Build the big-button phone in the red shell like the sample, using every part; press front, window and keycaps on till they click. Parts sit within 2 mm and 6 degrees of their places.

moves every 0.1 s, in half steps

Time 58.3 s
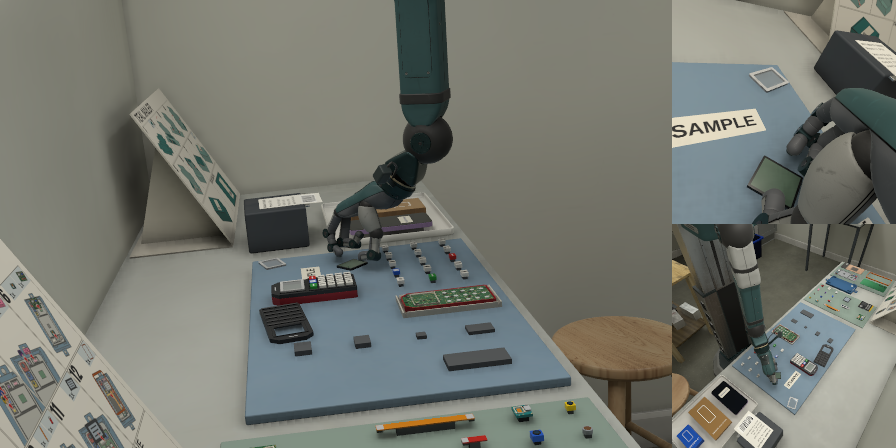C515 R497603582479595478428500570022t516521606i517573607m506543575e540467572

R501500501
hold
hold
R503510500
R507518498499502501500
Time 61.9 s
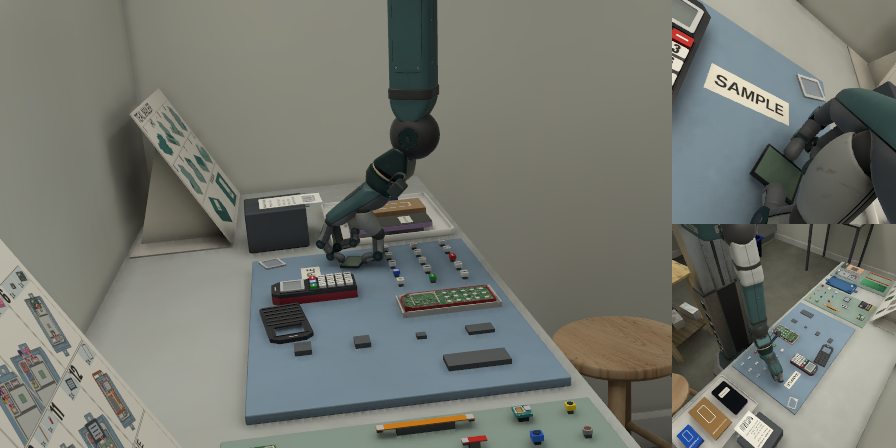C515 R498604582501600502406500534016t518525606i517567607m506544566e539464570

R509460481500496500500
R518454462500494500500
R528464442500490500500t499502499
R537480423500484500500i501496499m500501500
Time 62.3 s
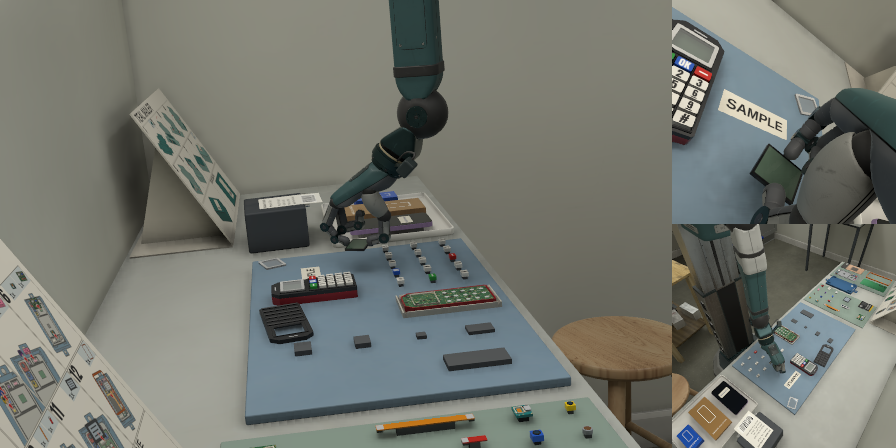C515 R501596577500600502405500530016t518525606i517567607m506544566e536455567

R540492412500482500500t499503499m500501499
R542498406500480500500t499504498i501495498m500501498
R544500404499478499500i501494498m500501497
R544500404499478499500t500505498
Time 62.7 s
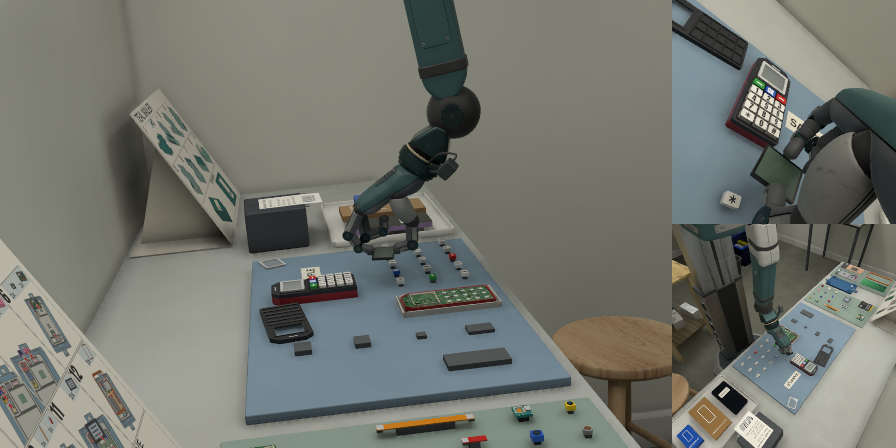C515 R511594555500600502401500514016t517525606i518568608m506545564e533454555

R544502404500476500500
R542506406500476500500t500503498
R536520419499478499500t500504498
R529532435499482499500
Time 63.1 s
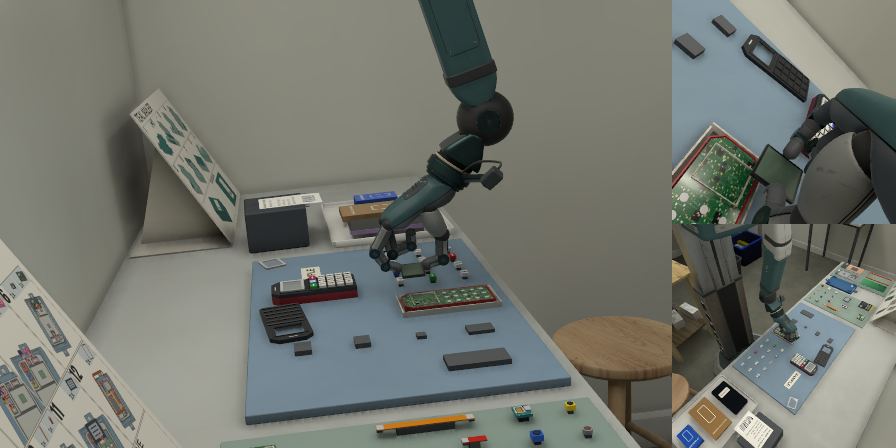C515 R520596536500600502400500496016t517525607i518568608m506545563e532457540

R518532460499490501500
R506528481499496501500t499502499i500496499
R503516494t499501499m500499501
R500504497m500499502
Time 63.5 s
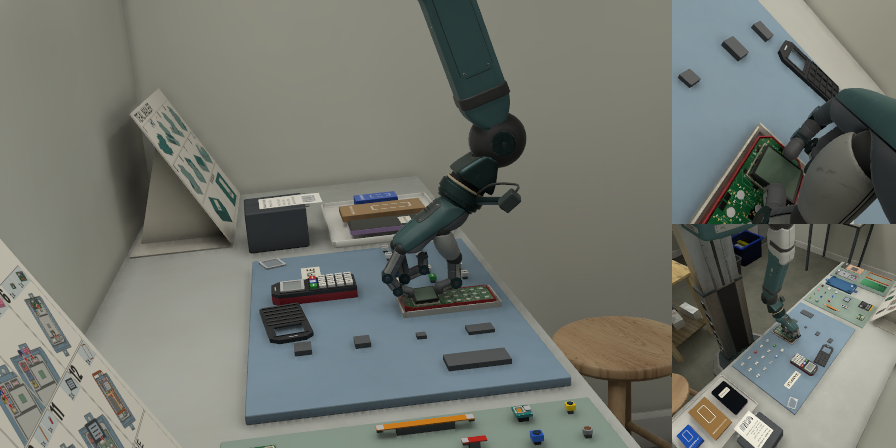C515 R522602531499600502400499491016t517525607i517568608m506545563e533463535

Rm500499503
Rt500501499
hold
R500504500500500503500
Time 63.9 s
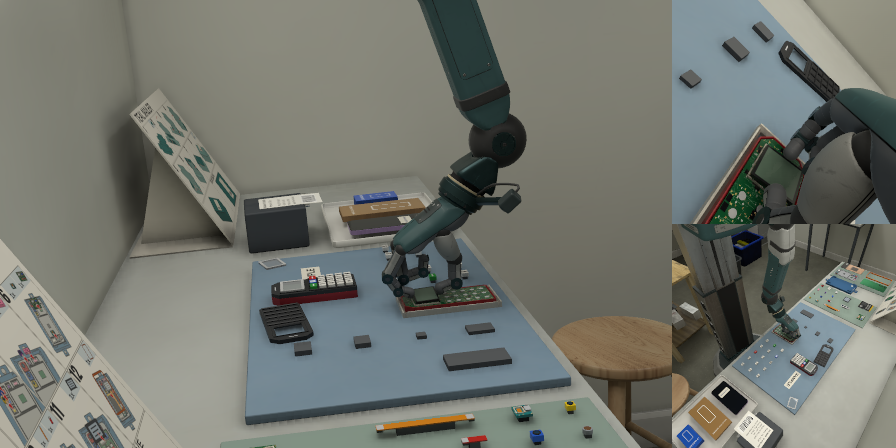C515 R522602530499600502400499491016t517525607i517568608m506544566e533463535

R500508500499500504500
hold
hold
hold
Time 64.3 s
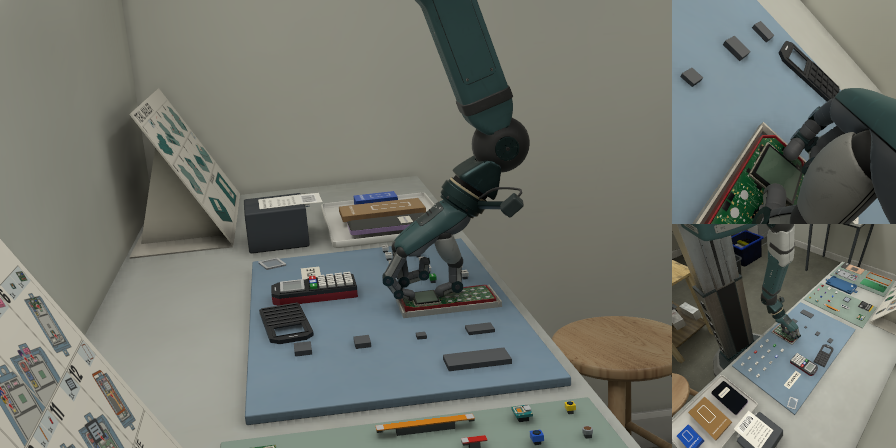C515 R522603530497600501400497491016t517525607i517567608m506544566e533465535

R499502501
hold
Rt500502499
hold
Rt500503498i501495498m500500499
Rt500504498m500501498
Ri501494498
R500502503500500500500t500505498m500501498
hold
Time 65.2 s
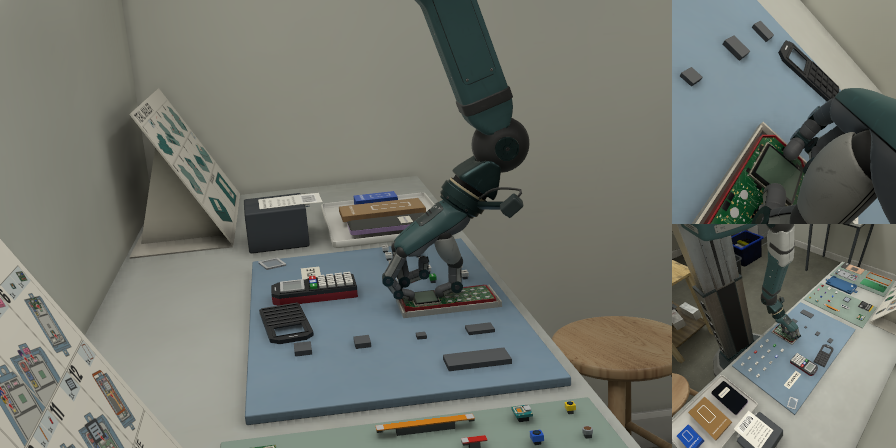C515 R522603530497600502400497491016t517525607i517567608m506545564e533465535

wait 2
Rt500502499i501497499
Rt500499500i500499500
Rt500498500i500502500
Rt499497500i499503500
hold
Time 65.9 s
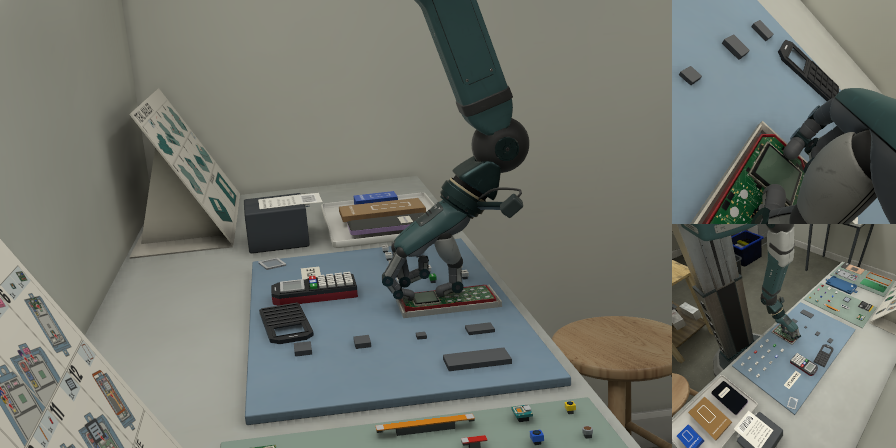C515 R522603531497600502400497491018t517524606i517568607m506545563e533465535

hold
R499496501
R499488501i500502501m500500501
R500484500t500501500i500501500m500499505
